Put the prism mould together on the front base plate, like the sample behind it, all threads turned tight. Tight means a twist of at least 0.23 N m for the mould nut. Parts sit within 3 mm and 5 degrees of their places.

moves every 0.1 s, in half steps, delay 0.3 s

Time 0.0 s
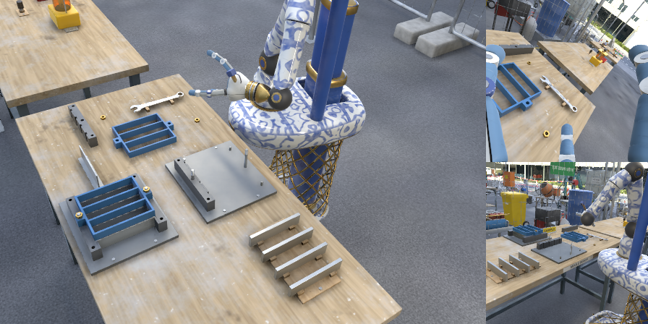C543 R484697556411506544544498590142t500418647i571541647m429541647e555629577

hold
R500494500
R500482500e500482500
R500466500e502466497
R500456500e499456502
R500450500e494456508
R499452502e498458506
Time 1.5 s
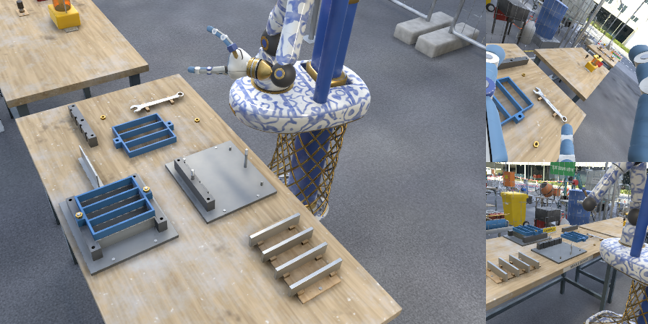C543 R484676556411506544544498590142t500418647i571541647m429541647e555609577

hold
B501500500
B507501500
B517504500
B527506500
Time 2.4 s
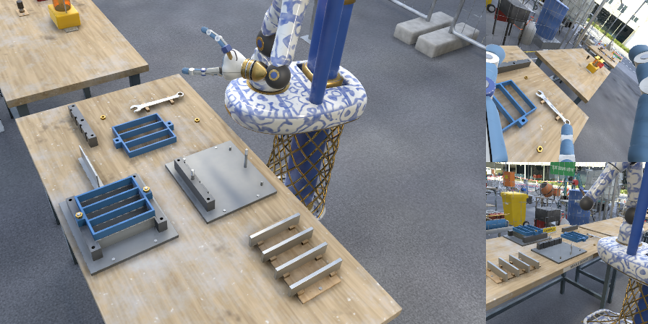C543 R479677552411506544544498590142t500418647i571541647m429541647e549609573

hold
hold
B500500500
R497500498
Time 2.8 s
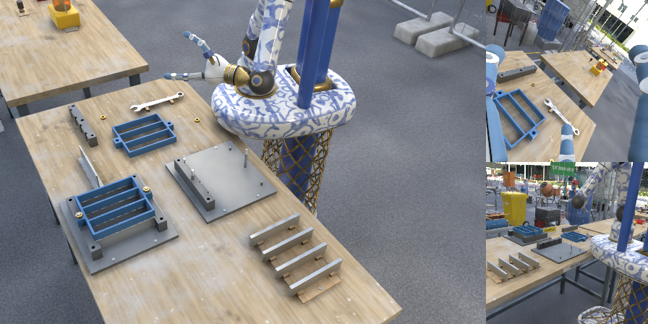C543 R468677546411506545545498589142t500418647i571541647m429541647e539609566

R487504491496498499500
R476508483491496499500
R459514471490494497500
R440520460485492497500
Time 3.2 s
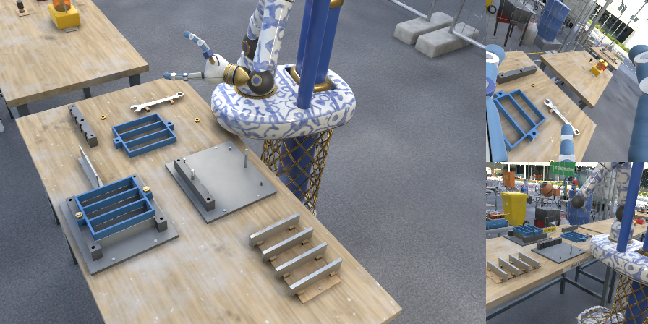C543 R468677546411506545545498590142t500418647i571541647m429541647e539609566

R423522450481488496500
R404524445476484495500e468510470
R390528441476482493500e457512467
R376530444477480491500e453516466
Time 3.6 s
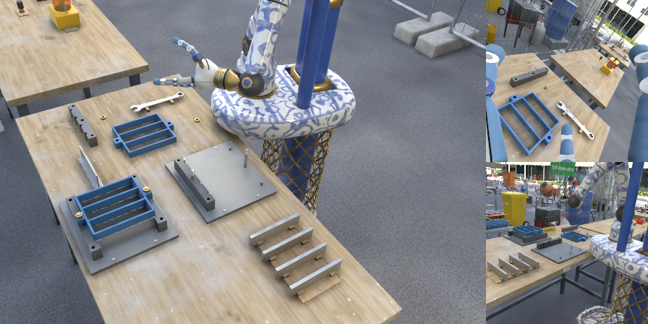C543 R459680540409511541541505591142t500418647i571541647m429541647e538610562

R361532448477478491500e443520467
R350536460479476488500
R341542476480476483500
R339550499483476478500
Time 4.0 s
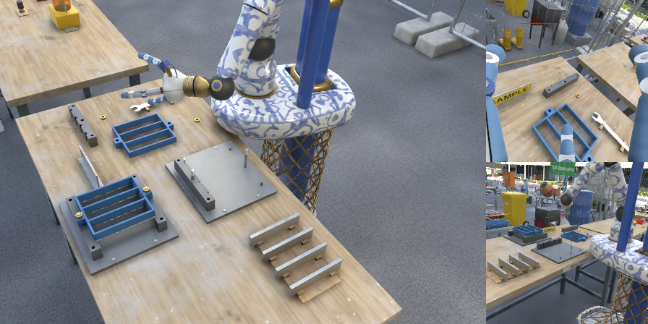C543 R435686527406521528531519593142t500418647i571541647m429541647e529614553

R344560527490478473500
R352570560494482467500
R368580593496486460500e385536521
R390590628500490456500e384538536
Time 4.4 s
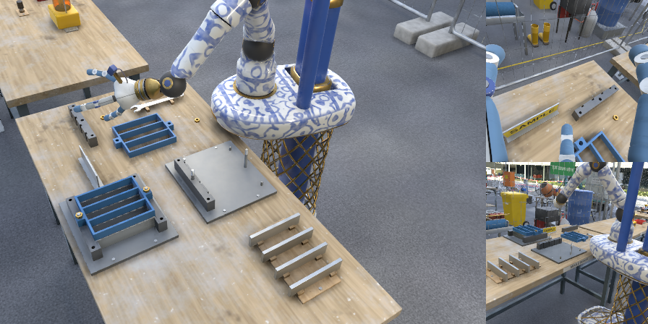C543 R400696521406534510520528594142t500418647i571541647m429541647e512621546

R416596656501498450500
R448590657495506445500e393538564
R475570615483514444500e412534562
R499542550474522450500e439532545
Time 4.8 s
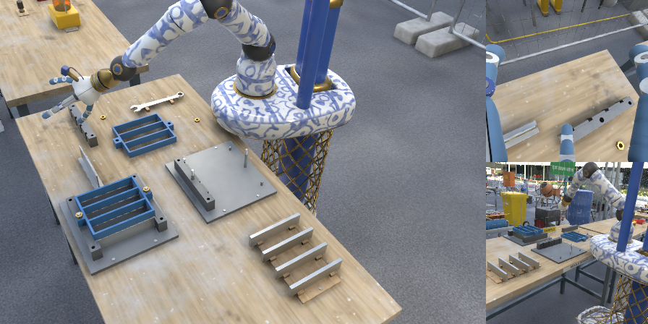C543 R371714540419559501518524595142t500418647i571541647m429541647e488630548

R513518502472528453500e459530527
R520502485475532455500e468528517
R526494487481534457500e472526515
R529490494489534460500e476524513
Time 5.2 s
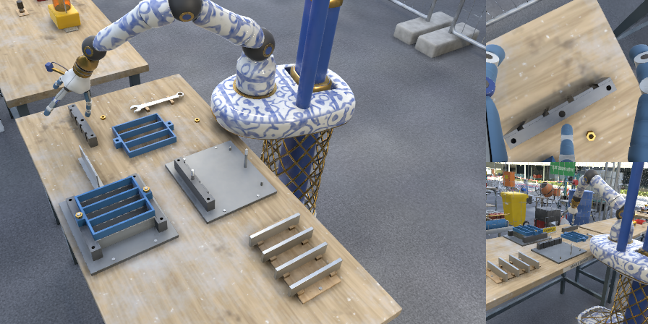C543 R365731564449586499537523590142t500418647i571541647m429541647e469638559

R531488498495532465500e479522512
R528486502499528470500e482518512
R525486506501524474500e486516510
R521486508502520480500e487514508
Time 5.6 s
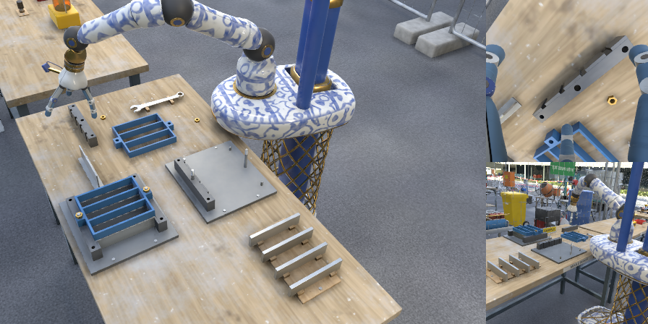C543 R372731562478597496566518573142t500418647i571541647m429541647e463644562

R515490506503516485500e491512506
R509492504501510491500
R504496501501504496500
hold
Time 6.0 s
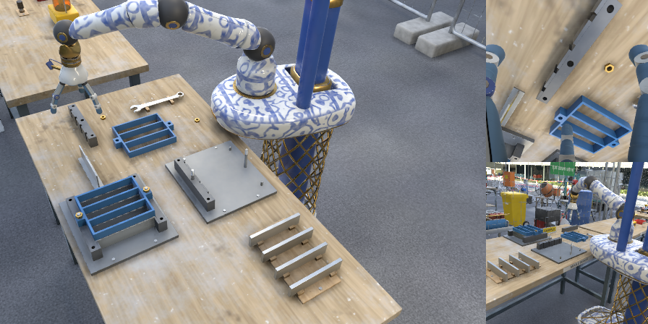C543 R378728563496600499581504559142t500418647i571541647m429541647e460647564

R500500500
hold
hold
R500504500t500506500i495497500m505497500
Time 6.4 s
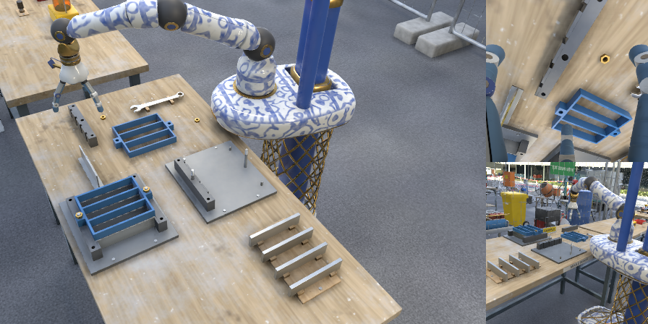C543 R379727564500600500584500555142t500418647i571541647m429541647e459648565

R500508500t500512500i490494500m510494500
R500512500t500511500i490494500m510494500
R500512500t500509500i491495500m509495500
R500512500t500506500i491495500m509495500
R500512500t500505500i491495500m509495500
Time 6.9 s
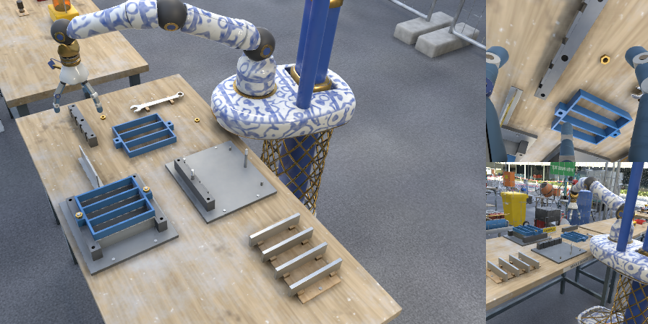C543 R379728564500600500584500555135t500424647i565538647m435538647e459649565

R500512500t500505500i491495500m509495500
R500512500t500507500i491495500m509495500
R500510500t500508500i491495500m509495500
R500510500t500508500i490494500m510494500
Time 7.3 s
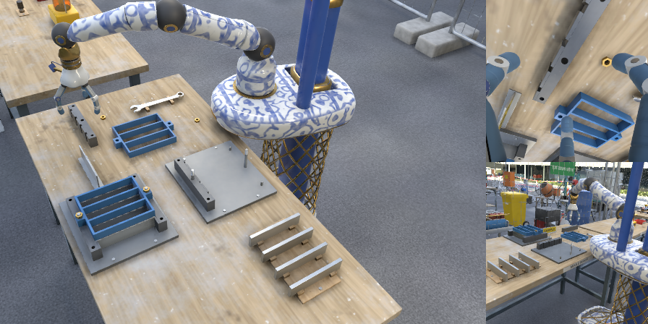C543 R379731564500600500584500555110t500435647i554531647m446531647e458650564

R502510501t500508500i490494500m510494500
R502508501t500508500i491495500m509495500
R501508498t500508500i496497500m504497500
R501510498t500509500i496498500m504498500
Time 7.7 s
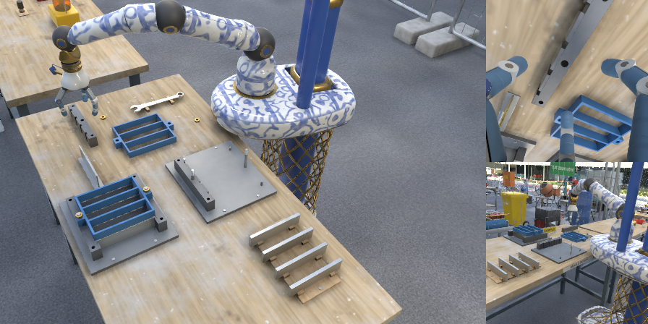C543 R379734564500600500584500555088t500443647i543525647m457525647e458651564

R500510500t500503499i498499499m502499499
R500508500t500508499i487493497m513493497
R500506500t500503500i499500500m501500500
Rt500505500
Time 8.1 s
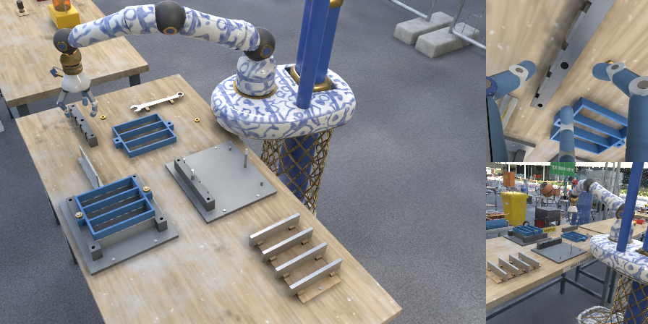C543 R379736564500600500584500555070t500454647i536520647m464520647e458651564

Ri505503501m495503501
hold
hold
R498512503
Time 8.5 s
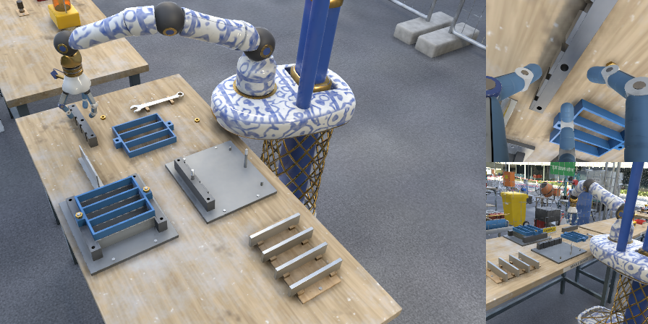C543 R379737564500600500584500555059t500459647i531518646m469518646e458652564

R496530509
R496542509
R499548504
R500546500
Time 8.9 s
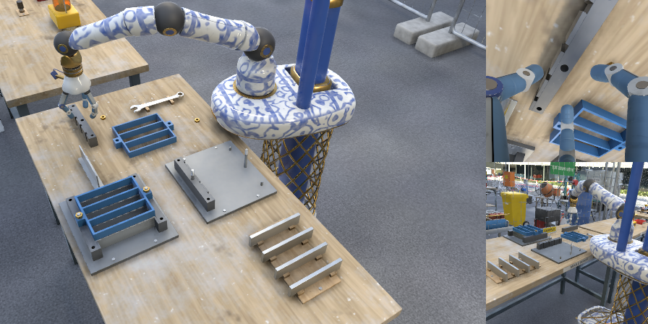C543 R379738564500600500584500555062t500461646i534520647m466520647e457653564

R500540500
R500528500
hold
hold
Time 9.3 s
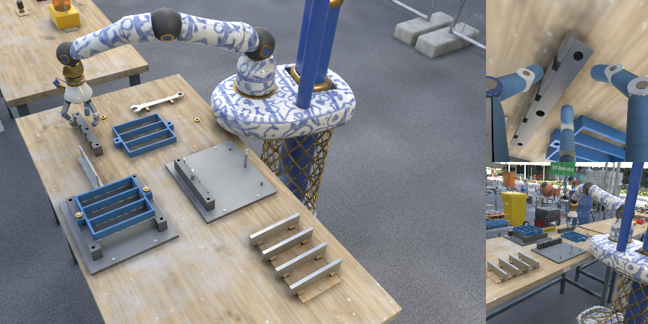C543 R379748565500600500583500555062t500461646i534520647m466520647e455658564

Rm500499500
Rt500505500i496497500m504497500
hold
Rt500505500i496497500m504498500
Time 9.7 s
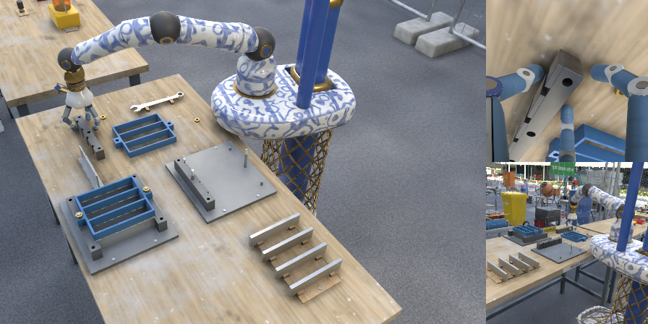C543 R379752565500600500583500555062t500461646i534520647m466520647e454659564

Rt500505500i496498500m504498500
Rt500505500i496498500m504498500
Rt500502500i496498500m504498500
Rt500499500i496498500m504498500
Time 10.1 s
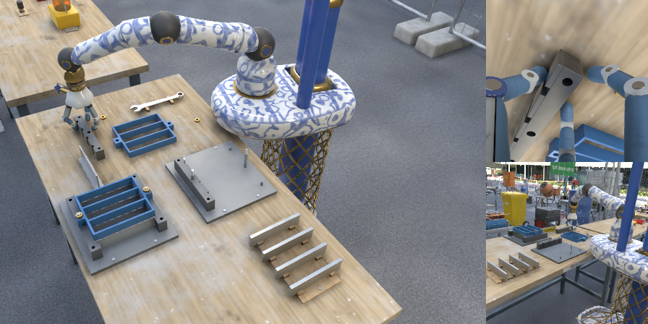C543 R379752565500600500583500555052t500466646i530517647m470517647e454659564

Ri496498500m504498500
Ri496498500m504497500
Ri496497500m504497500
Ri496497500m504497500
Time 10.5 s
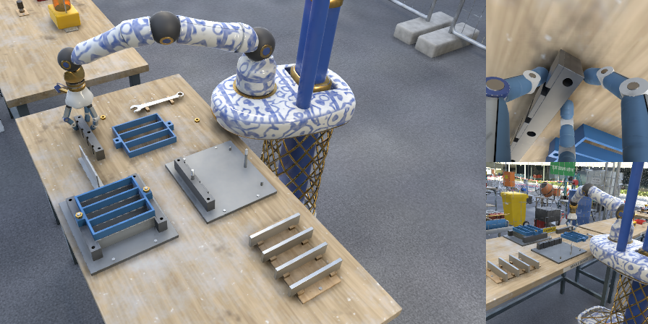C543 R379752565500600500583500555044t500467647i525515647m475515647e454659564

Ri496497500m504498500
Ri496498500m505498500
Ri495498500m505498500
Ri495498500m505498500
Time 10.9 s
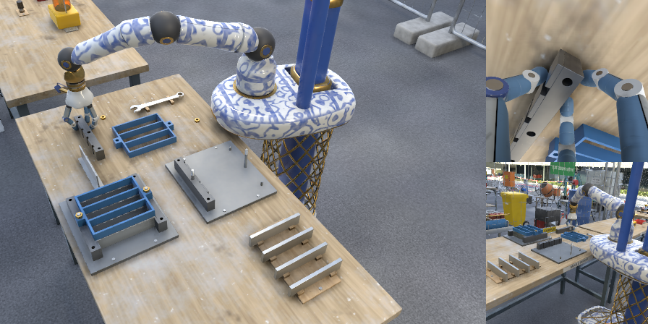C543 R379752565500600500583500555037t500467647i521512647m479511647e454659564

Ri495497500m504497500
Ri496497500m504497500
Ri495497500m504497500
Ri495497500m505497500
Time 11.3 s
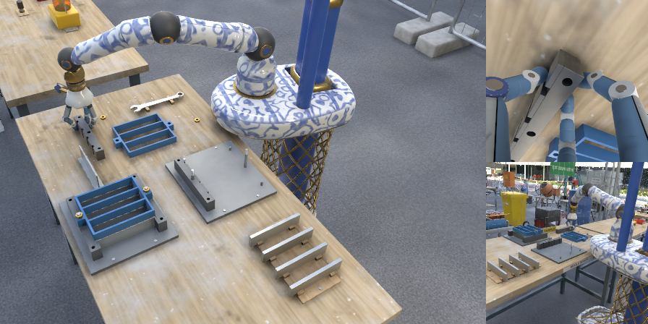C543 R379752565500600500583500555030t500467647i515509647m485509647e454659564

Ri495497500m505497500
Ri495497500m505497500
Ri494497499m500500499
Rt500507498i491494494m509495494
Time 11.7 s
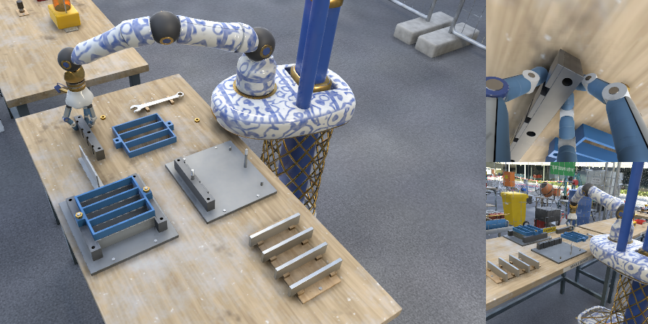C543 R379752565500600500583500555022t500467647i510506647m489506647e454659564

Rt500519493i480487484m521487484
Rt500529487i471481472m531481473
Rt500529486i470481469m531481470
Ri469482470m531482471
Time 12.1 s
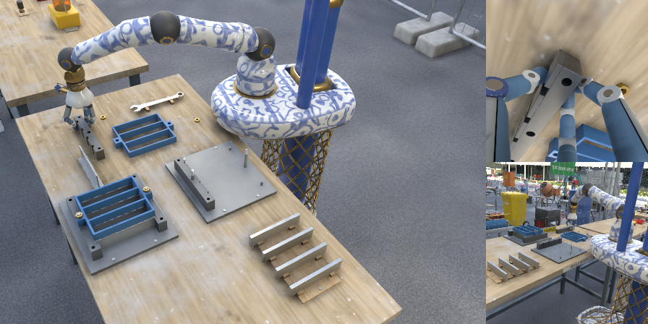C543 R379752565500600500583500555016t500468646i506505646m493505646e454659564

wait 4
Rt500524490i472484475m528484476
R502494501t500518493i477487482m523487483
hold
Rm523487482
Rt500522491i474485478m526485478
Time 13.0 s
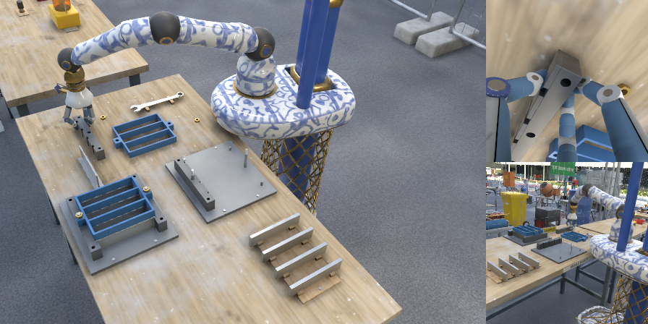C543 R378752565500600500584500555010t500472645i505503645m495503645e454660564

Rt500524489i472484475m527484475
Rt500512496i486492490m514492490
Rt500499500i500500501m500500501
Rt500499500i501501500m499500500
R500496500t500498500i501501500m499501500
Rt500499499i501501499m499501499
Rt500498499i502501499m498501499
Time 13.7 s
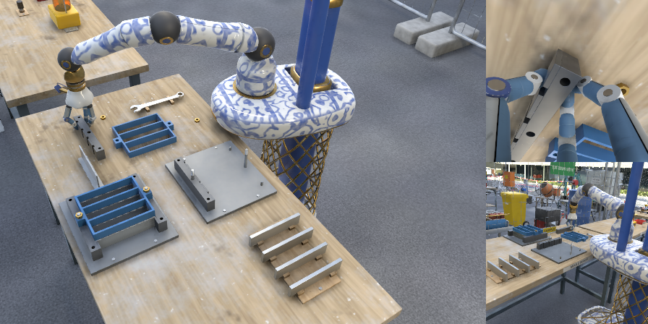C543 R379752565500600500584500555014t500470646i506504647m494504646e454659564

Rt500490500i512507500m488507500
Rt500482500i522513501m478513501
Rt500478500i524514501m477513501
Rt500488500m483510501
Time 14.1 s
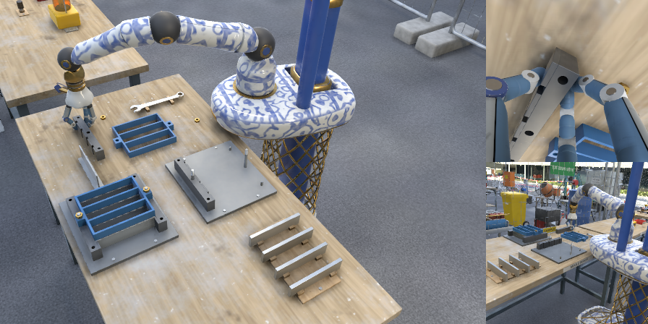C543 R379752565500600500583500555019t500467646i508505646m492505645e454659564

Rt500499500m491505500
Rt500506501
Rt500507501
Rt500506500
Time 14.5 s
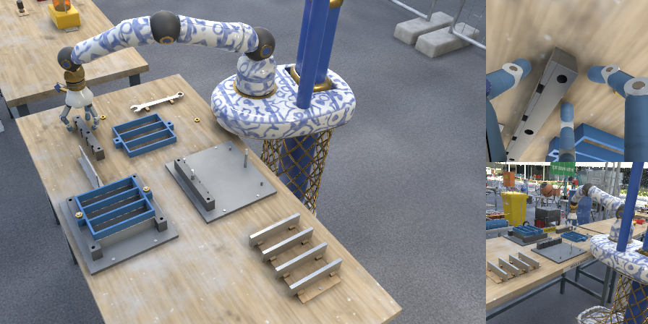C543 R379751565500600500583500555068t500446646i532519647m469518647e454659564

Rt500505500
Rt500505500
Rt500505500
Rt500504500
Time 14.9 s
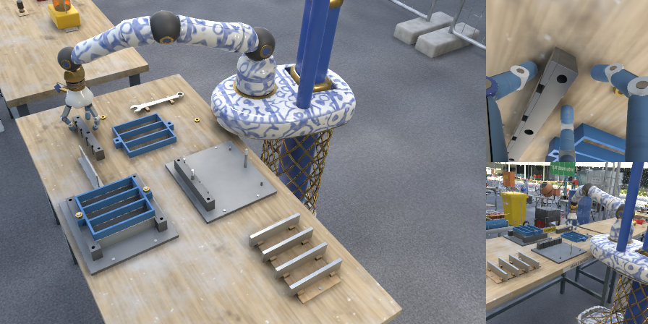C543 R379752565500600500583500555066t500454647i534520647m466520646e454659564

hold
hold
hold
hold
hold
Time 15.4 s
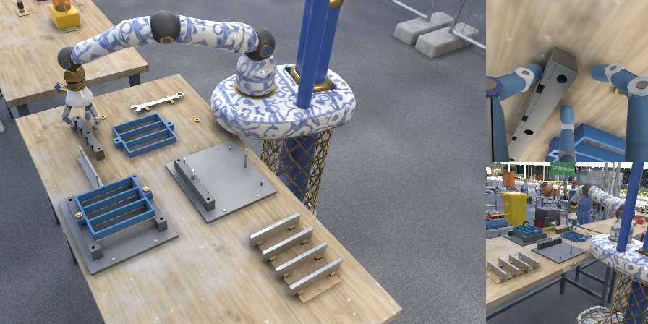C543 R379752565500600500583500555062t500460647i534520647m466520646e454659564

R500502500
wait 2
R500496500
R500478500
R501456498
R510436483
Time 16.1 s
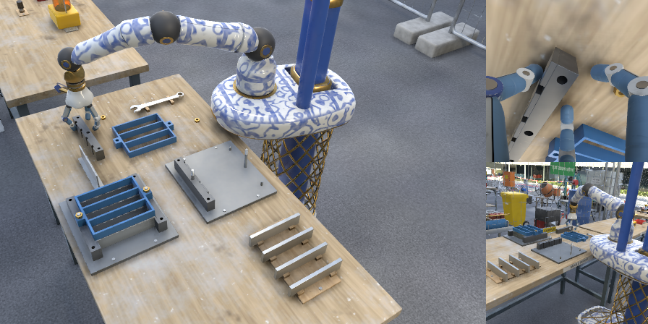C543 R379752565500600500583500555062t500460647i534520647m466520646e454659564

R520430465500498500500
R531462446
R537496433500498500500
R532510442501496498500
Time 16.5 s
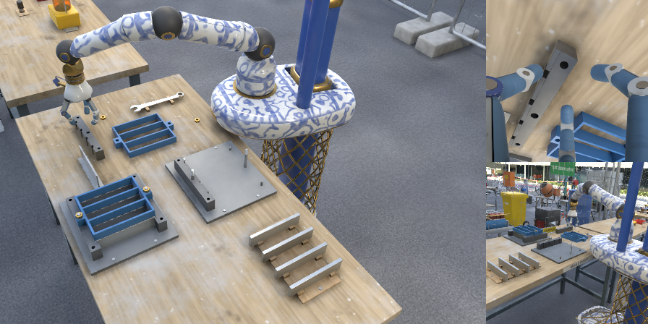C543 R379743564500600500584500555062t500460647i534520647m466520646e457654563

R522510462
R510508483
hold
hold
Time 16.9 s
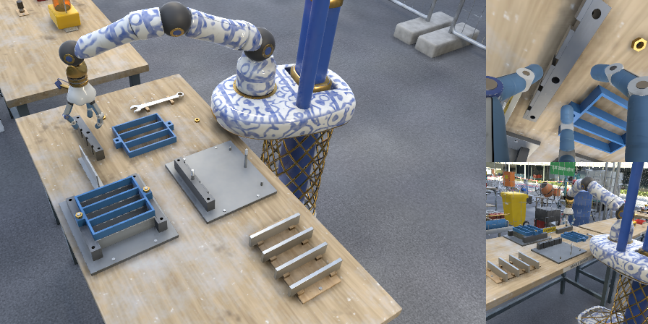C543 R386739551500600500582500557062t500460647i534520647m466520646e463649557

hold
R500514500
R500530500
R498538499
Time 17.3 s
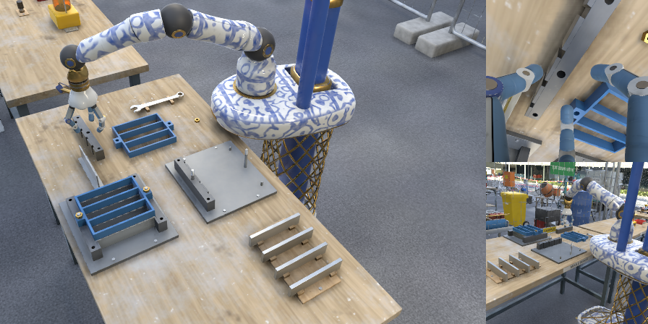C543 R387740549500600500582500557062t500460647i534520647m466520646e464649555

R498540499499502502500
R500536500
R500528500
R500516500
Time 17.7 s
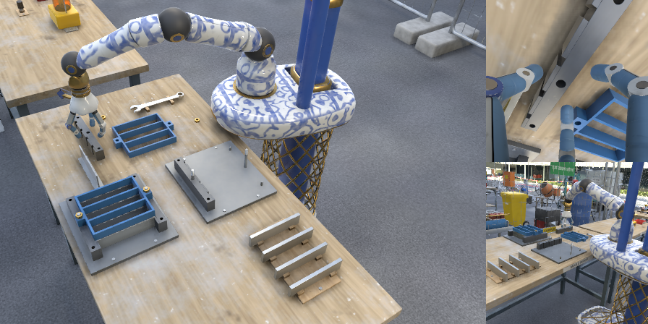C543 R387747549500600500582500557062t500460647i534520647m466520646e462652555

hold
hold
Rt500503500i498498500m502499500
Rt500505500i496497500m504498500
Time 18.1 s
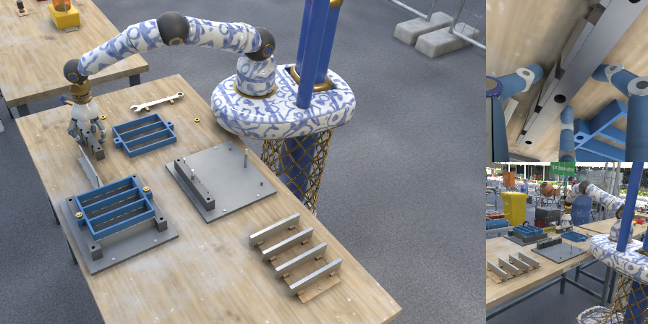C543 R387752549500600500583500556062t500460647i534520647m466520646e461655555

Rt500505500i496497500
Rt500505500i495498500m504498500
Rt500505500i495498500m504498500
Rt500505500i495498500m504498500
Rt500505500i496497500m504498500
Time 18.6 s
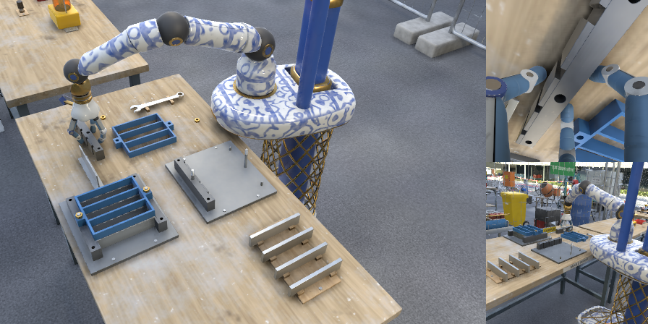C543 R387752549500600500583500556054t500465647i530517647m469518646e461655555

Rt500501500i496497500m504498500
Ri496497500m504497500
Ri496498500m504497500
Ri495498500m504497500
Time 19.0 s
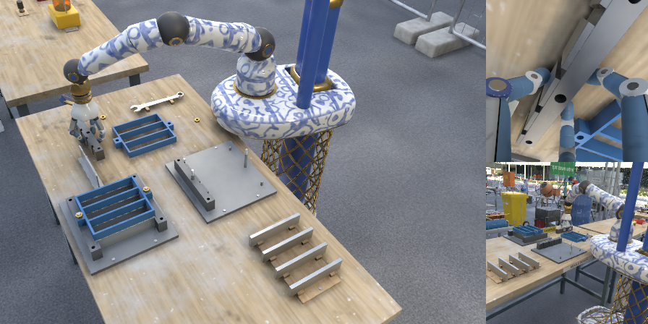C543 R387752548500600500583501556043t500470647i525514647m474516646e461655555

Ri495498500m504498500
Ri496497500m504498500
Ri496497500m504498500
Ri496497500m504498500
